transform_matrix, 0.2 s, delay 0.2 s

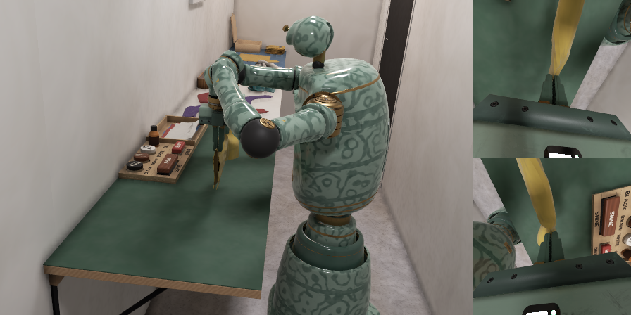R 395 100 193, 1 0 -100, 100 -1 1, 2. L 395 263 193, -1 0 -100, -100 0 1, 3. Base. Camera 234 1559 674, 8 -93 -36, -99 -10 6
right matrix: 0.006 1.000 0.005 0.395 1.000 -0.006 0.001 0.100 0.001 0.005 -1.000 0.193; gripper: 0.002
left matrix: -0.003 -1.000 -0.008 0.395 -1.000 0.003 -0.003 0.263 0.003 0.008 -1.000 0.193; gripper: 0.003
base: 0.000 0.000 0.000

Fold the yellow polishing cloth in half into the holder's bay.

right matrix: 0.008 1.000 0.005 0.396 1.000 -0.008 0.001 0.100 0.001 0.005 -1.000 0.192; gripper: 0.001
left matrix: -0.003 -1.000 -0.009 0.396 -1.000 0.003 -0.003 0.264 0.003 0.009 -1.000 0.193; gripper: 0.006
base: 0.001 -0.122 0.000
